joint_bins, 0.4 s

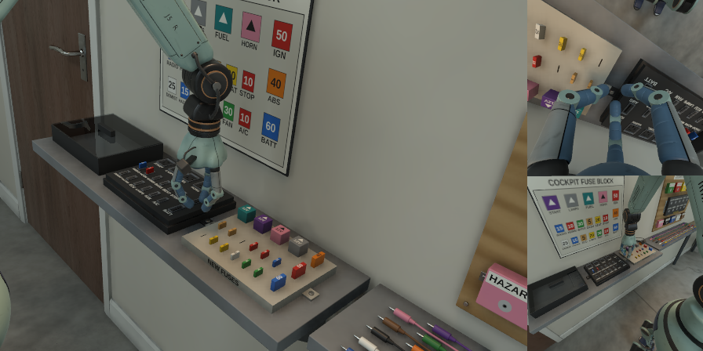R joints 28 25 112 6 37 -108, 390 -216 72, 0 1 -100, 27 96 1, 22, tips 0 -19 147, 16 10 147, -16 10 147. Torso joints 284. Base. Camera -297 -698 552, 80 40 -44, 49 -86 11

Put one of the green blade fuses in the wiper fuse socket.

165 138 115 134 134 87 39 128 128 128 128 128 128 128 128 128 128 128 128 128
